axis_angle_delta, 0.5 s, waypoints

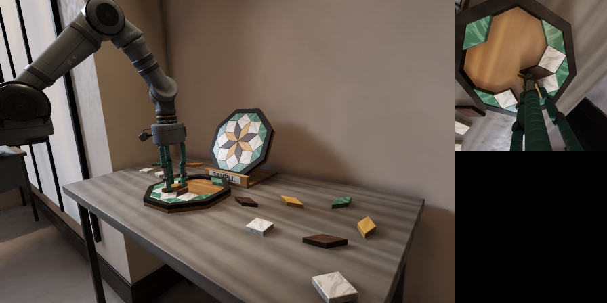R 522 -144 52, 1 0 -100, -26 -96 0, 41. Base. Camera 76 -834 317, 70 68 -21, 69 -72 -6

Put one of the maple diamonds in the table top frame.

position: 0.0 0.0 -1.0; rotation: 0.02 -0.33 0.94 0.2; gripper: 3.8
